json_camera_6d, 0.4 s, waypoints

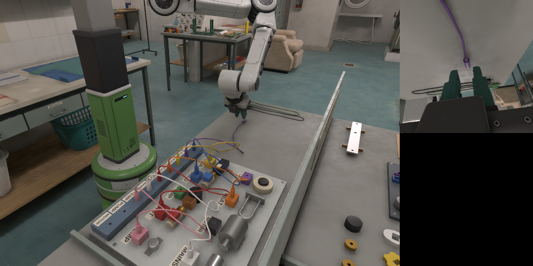R 176 -81 1077, 31 46 83, -85 -26 46, 22. Base. Camera 535, -1 -86 -50
{"arm": {"position": [0.176, -0.081, 1.077], "rotation": [-0.429, 0.847, -0.313, -0.850, -0.261, 0.458], "gripper": 0.022}, "base": [0.000, 0.000, 0.000]}

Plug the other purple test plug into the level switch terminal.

{"arm": {"position": [0.196, -0.063, 1.124], "rotation": [-0.340, 0.936, -0.086, -0.846, -0.265, 0.463], "gripper": 0.022}, "base": [0.000, 0.000, 0.000]}
